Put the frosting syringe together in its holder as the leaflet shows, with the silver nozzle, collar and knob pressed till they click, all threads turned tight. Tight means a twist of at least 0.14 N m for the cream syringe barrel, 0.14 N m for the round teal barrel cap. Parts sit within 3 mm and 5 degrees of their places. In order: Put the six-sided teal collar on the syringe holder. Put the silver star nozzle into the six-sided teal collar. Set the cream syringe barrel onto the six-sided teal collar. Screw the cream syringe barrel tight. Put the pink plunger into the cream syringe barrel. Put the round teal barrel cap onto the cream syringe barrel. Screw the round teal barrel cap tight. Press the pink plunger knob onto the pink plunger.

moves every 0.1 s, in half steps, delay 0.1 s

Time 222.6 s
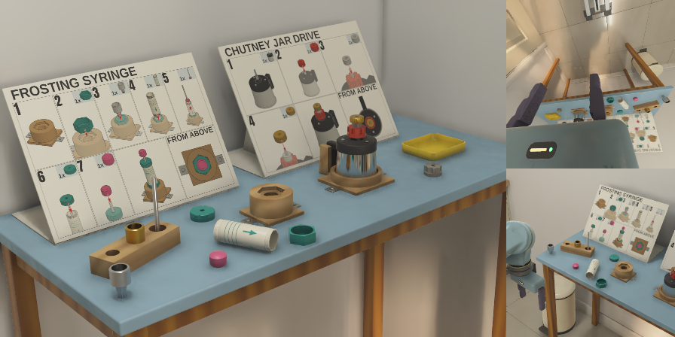C519 R597591515500600500422500438072e632570447

hold
B503500500
B511500500
B523500500
B534500500
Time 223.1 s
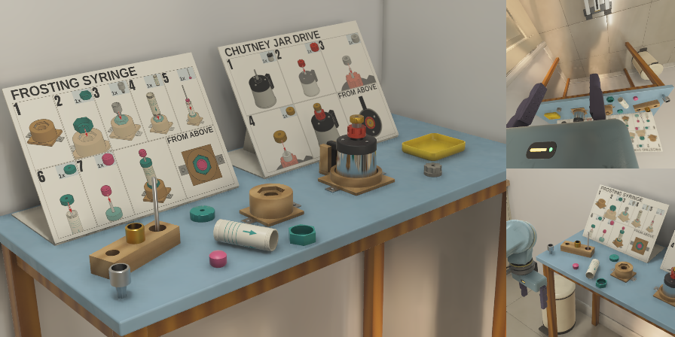C519 R595591517500600500422500438072e631570448

B543500500
B550500500
B556500500
B560500500
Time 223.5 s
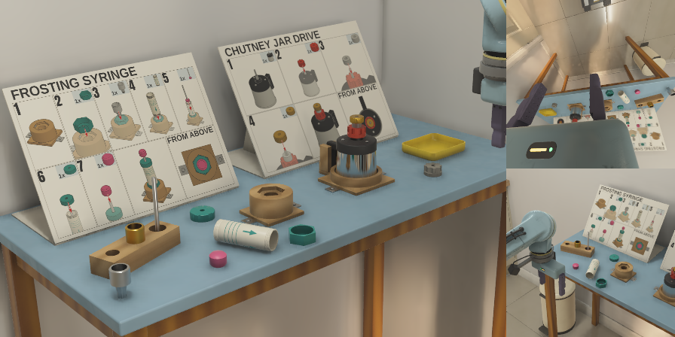C519 R582591533500600500422500438072e619570463

B563500500
B563500500
B561500500
B557500500
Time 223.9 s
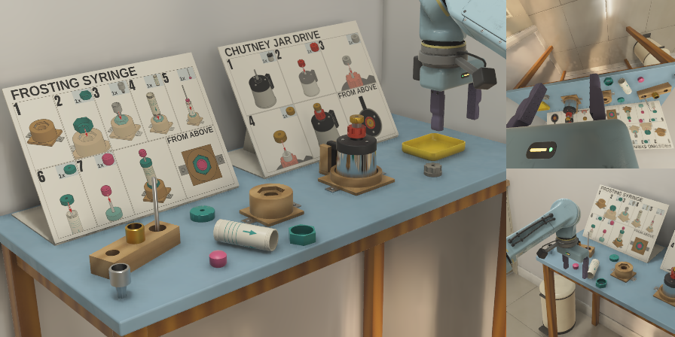C519 R565591554500600500422500438072e602570484

B550500499
B542500499
B531500500
B518500501
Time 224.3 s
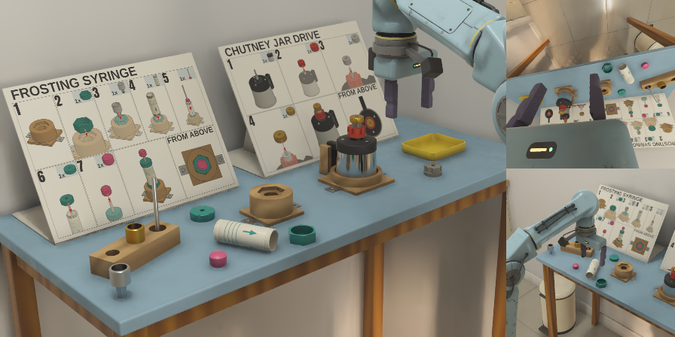C519 R552591570500600499422500438072e588570501

hold
hold
hold
hold
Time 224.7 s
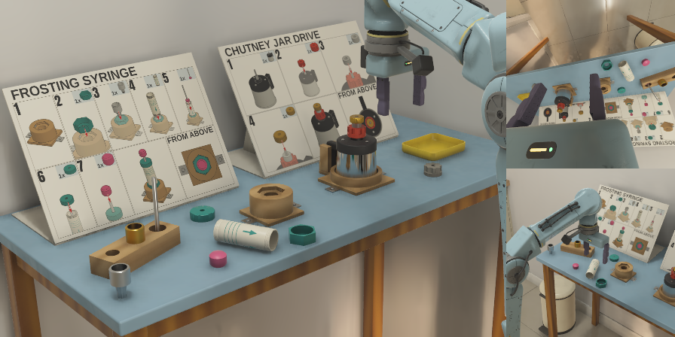C519 R550591572500600500422500438072e585570505

hold
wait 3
Re503490497
Re502484494
R500502500e504482493
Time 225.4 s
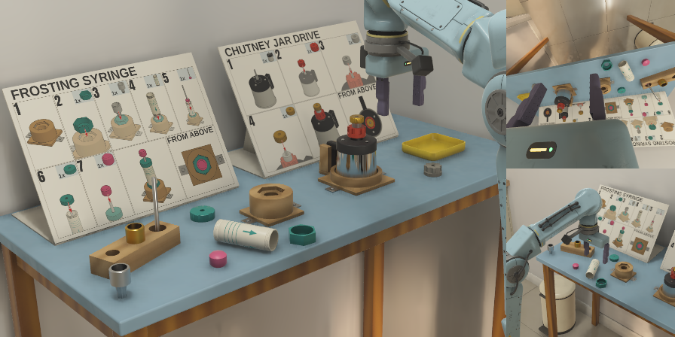C519 R550591572500600499422500438072e585569505

Re505482494
Re505478494
Re504474493
Re504472493
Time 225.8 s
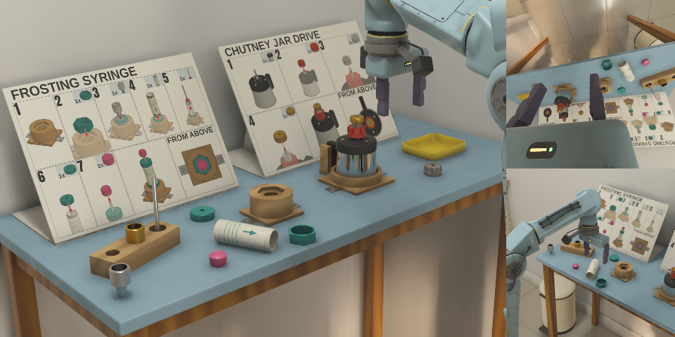C519 R550591572500600499422500438072e586565503

Re504470493
Re505468494
Re505466494
Re504464493
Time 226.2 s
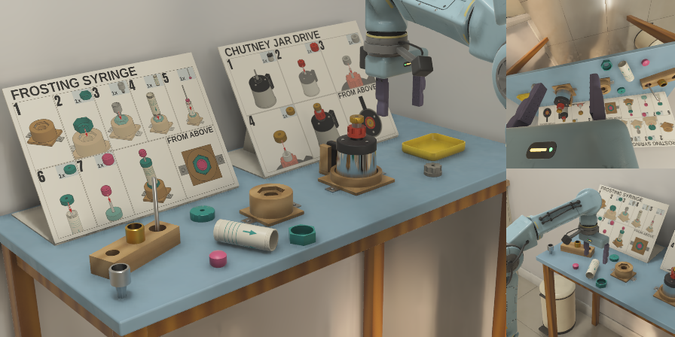C519 R550592572500600499422500438072e587558502

Re502462494
Re504460495
Re503460497
Re503460497
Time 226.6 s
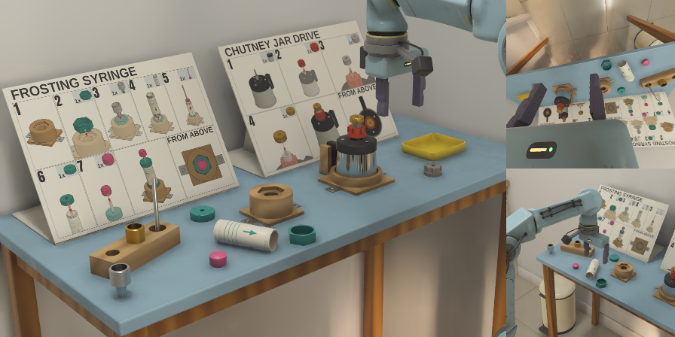C519 R550592572500600499422499438072e588550500

Re501460498
Re501460498
R500500500e500460500
Re500460500
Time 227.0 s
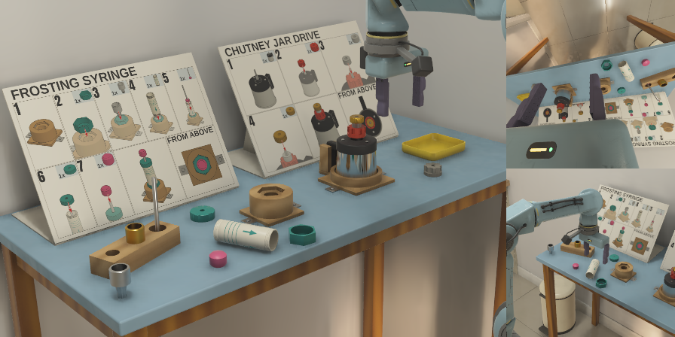C519 R550592572500600499422499438072e588541500

Re499460502
Re497460503
Re497460503
Re496460505
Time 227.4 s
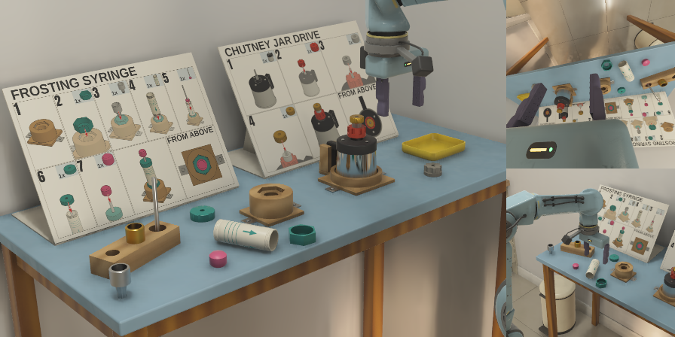C519 R550592572500600499422499438072e588532500

Re498462506
Re496462507
Re496462507
Re494460508
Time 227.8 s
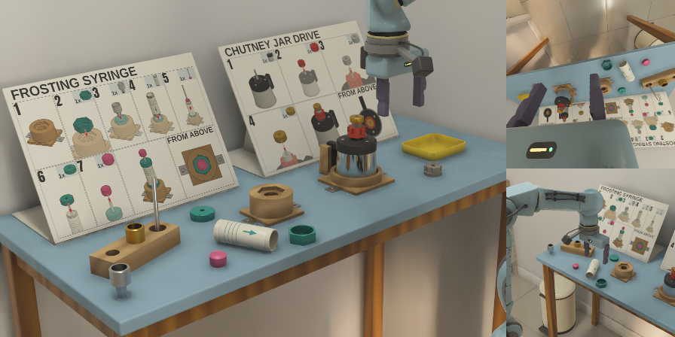C519 R550592572500600499422499438072e587524501

Re494460508
Re494460510
Re493460512
R499500502e493462512
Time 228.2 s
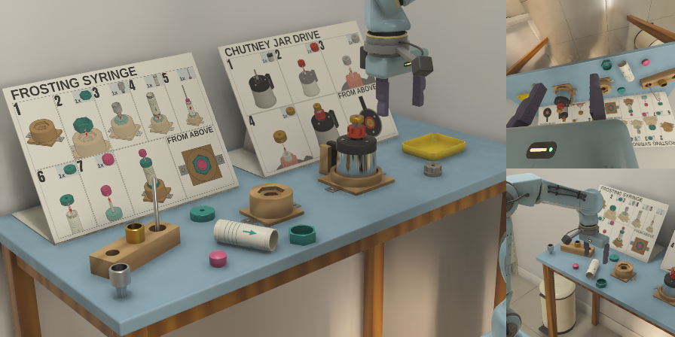C519 R550592572500600499422500438072e586515503

Re493464512
R500498500e494466510
Re494472510
Re495476509
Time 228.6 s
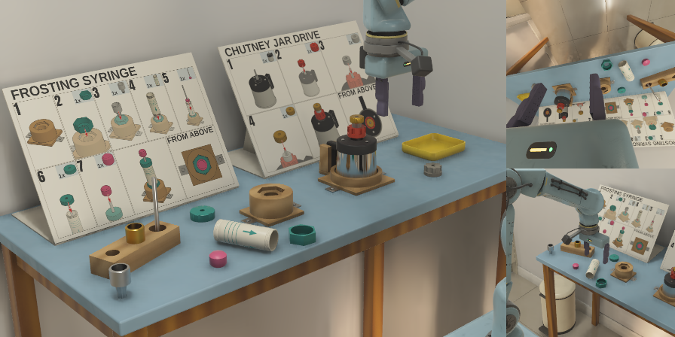C519 R550592572500600499422500438072e584507506

Re494480508
Re495482506
R500498500e498484506
Re498488506
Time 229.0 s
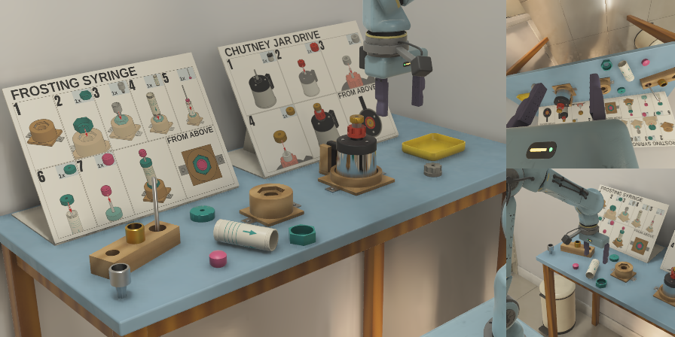C519 R550591572500600500422500438072e583502508

hold
hold
R500498500e499494502
hold
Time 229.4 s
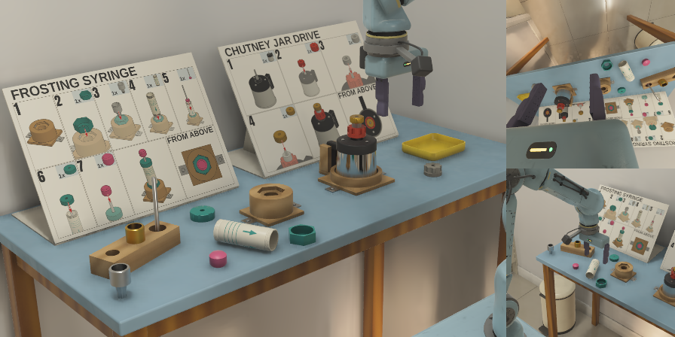C519 R550591572500600500422500438072e583500509

hold
hold
hold
E498509
E492532
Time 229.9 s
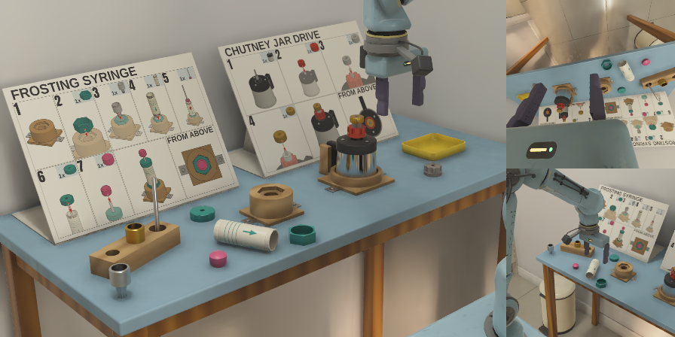C519 R550591572500600500422500438072e583500509

E484564
E476592
E473605
E475597
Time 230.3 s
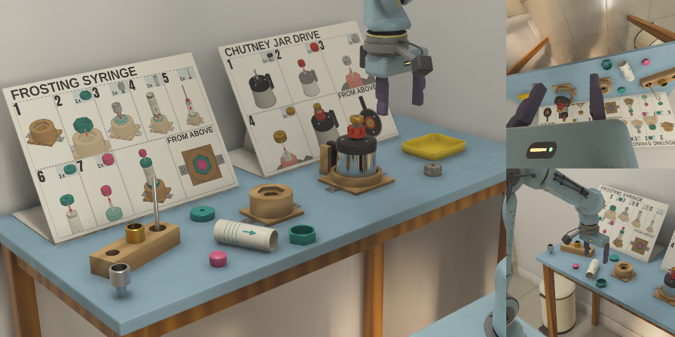C519 R550591572500600500422500438072e583500509

E482569
hold
hold
hold
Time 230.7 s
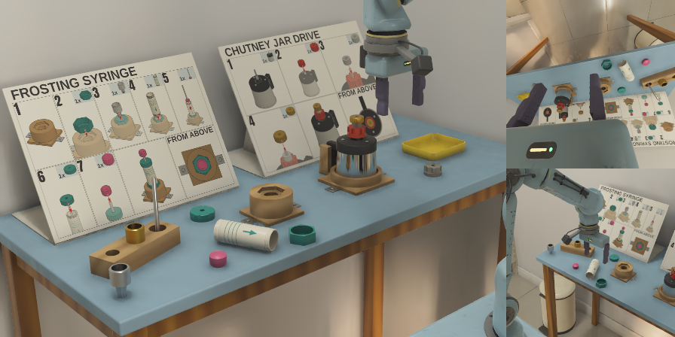C519 R550591572500600500422500438072e583500509

hold
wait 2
R497502501500498500500
R487506506500494500500
R472514511500490500500
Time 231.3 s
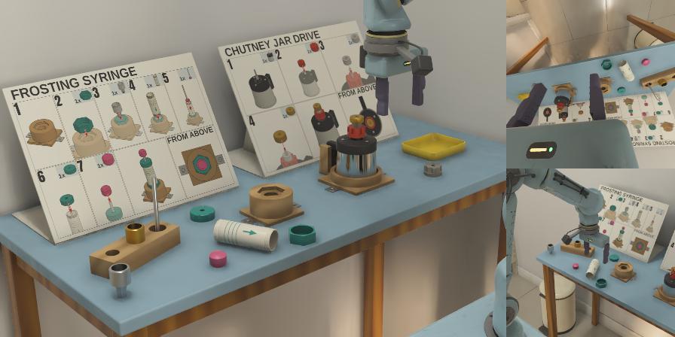C519 R550591572500600500422500437072e582500509

R457534516500486500500
R448554520500480500500
R443566524500476500500
R440572525500474500488
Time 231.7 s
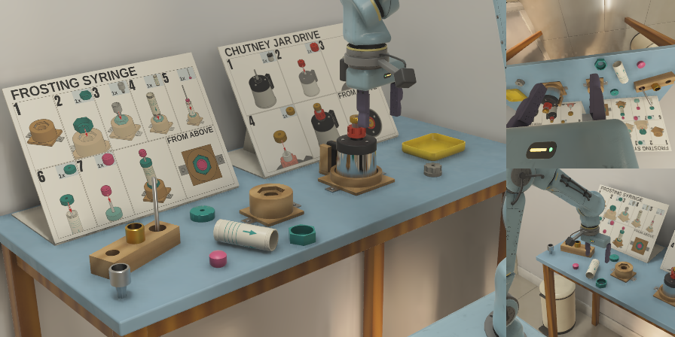C519 R542599576500600500429500429072e576502517

R440572525502476501500
R442574526502476501500
R443576524500476500500
R443578524500476500500
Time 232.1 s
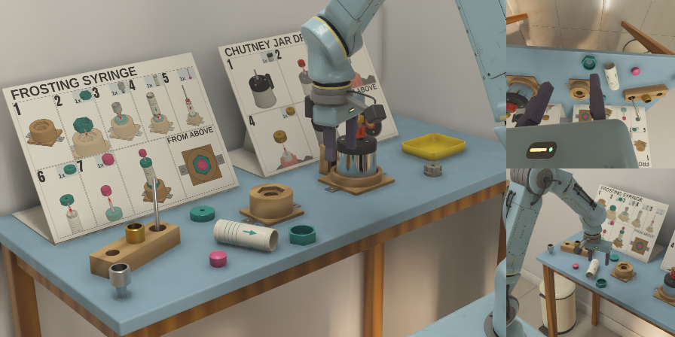C519 R529615581500600500444500417060e564510531

R444576522502476501500
R444574522502476501500
R453564520502480501500
R465552516502486501500
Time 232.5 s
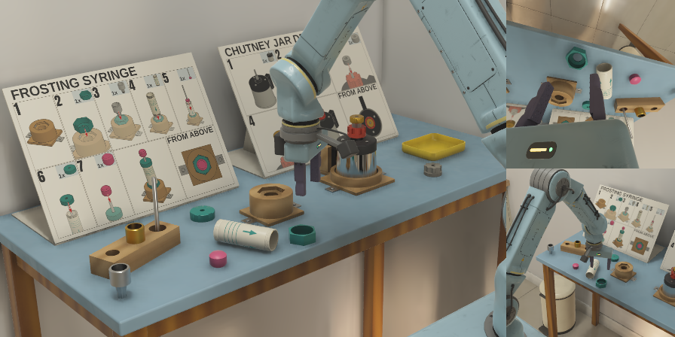C519 R516632586501600500461500408060e553522543

R481526507500492500500
R493508503
hold
hold
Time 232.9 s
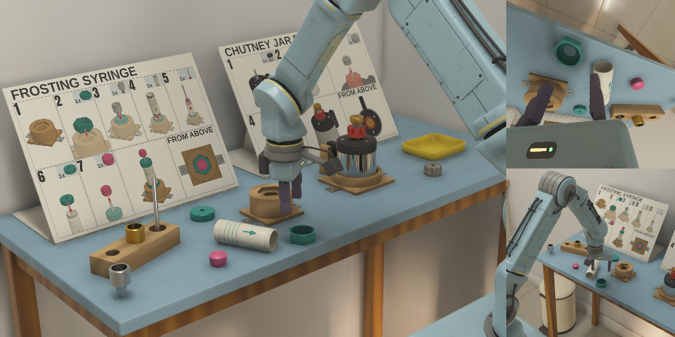C519 R511639588501600500467500405060e548527547

hold
hold
R501498498
hold
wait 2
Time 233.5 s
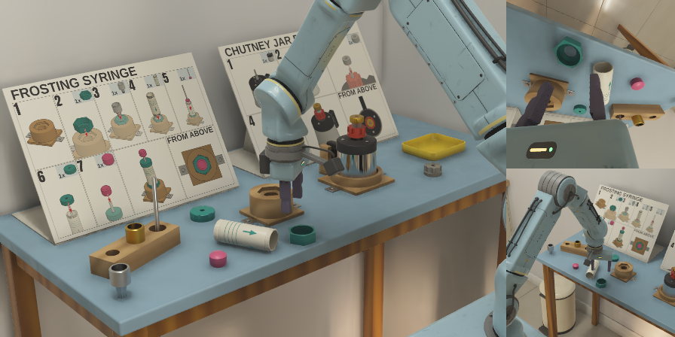C519 R511639588501600500467500406060e548527547

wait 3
R510520504500508500500
R517542506499514502500
R519550507499516502500
R517546506500514500500
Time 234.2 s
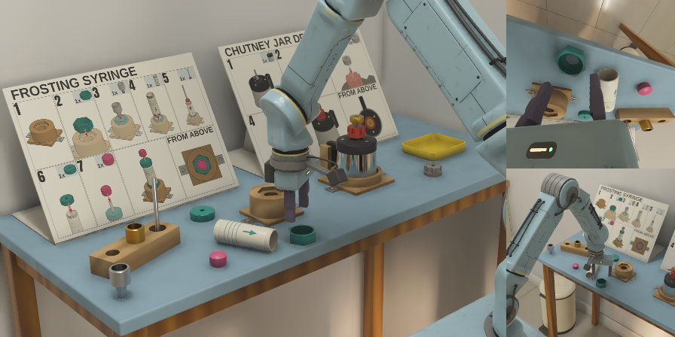C519 R514645589500600499461499408060e548529549

R510540504500508500500
R503534502500504500500
R499518502
hold
